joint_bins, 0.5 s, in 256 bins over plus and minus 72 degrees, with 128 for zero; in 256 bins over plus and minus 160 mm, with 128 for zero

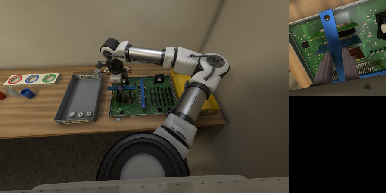R joints 45 97 -86 119 -82 90 -14, 650 112 938, 0 0 -100, 100 -3 0, 19. Torso joints 629. Base. Head -2 54. Camera 243 -3 1410, 58 -2 -81, -4 -100 0

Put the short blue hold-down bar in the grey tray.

109 133 127 117 132 127 169 0 128 128 128 128 128 128
